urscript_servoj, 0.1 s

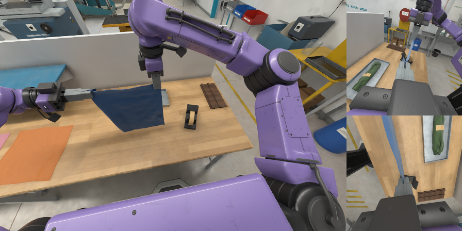R joints 111 17 96 83 -25 -131 26, 481 -12 323, 3 0 -100, 100 1 3, 2. L joints 122 86 62 108 7 -70 -59, 476 241 322, 18 -96 -20, -98 -19 1, 3. Torso joints 757. Base. Head -10 55. Camera 121 -12 622, 56 -10 -82, -17 -98 0
servoj([1.9424, 0.2978, 1.6773, 1.4458, -0.4384, -2.2787, 0.4527]) # right
rq_move(250) # right
servoj([2.1290, 1.5026, 1.0822, 1.8788, 0.1260, -1.2265, -1.0347]) # left
rq_move(247) # left
set_torso([0.757])
set_base([0.000, 0.000, 0.0000])
set_head([-0.1735, 0.9604])

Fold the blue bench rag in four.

servoj([1.9307, 0.2684, 1.6891, 1.3915, -0.4947, -2.2750, 0.4182]) # right
rq_move(247) # right
servoj([2.1734, 1.5642, 1.1006, 1.9678, -0.1249, -1.0238, -0.8884]) # left
rq_move(240) # left
set_base([0.000, 0.000, 0.0001])
